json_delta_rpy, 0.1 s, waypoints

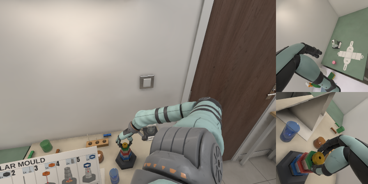R 263 -473 144, -1 -2 -100, 87 48 -2, 32, tips 13 17 105, 20 61 105, 5 61 105. L 307 468 597, 0 0 -100, -100 0 0, 81, tips 13 10 103, 18 -89 104, 3 -90 105. Base. Head -67 33. Camera 26 -83 787, 32 -77 -55, -92 -39 0

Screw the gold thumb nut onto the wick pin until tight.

{"right": {"position": {"x": 1.1, "y": 1.2, "z": 0.9}, "rotation": {"roll": 0.9, "pitch": -0.4, "yaw": 48.3}, "grip": 0.26, "thumb": {"thumb_x": 0.0, "thumb_y": 6.0, "thumb_z": 0.0}, "index": {"index_x": 0.0, "index_y": -5.2, "index_z": 0.0}, "middle": {"middle_x": 0.0, "middle_y": -4.5, "middle_z": 0.0}}, "left": {"position": {"x": -0.2, "y": 0.4, "z": -0.2}, "rotation": {"roll": -0.1, "pitch": 0.1, "yaw": 0.1}}, "base": {"forward": -0.5, "left": -0.3, "turn_left": 0.0}, "head": {"pan": 0.9, "tilt": -0.1}}
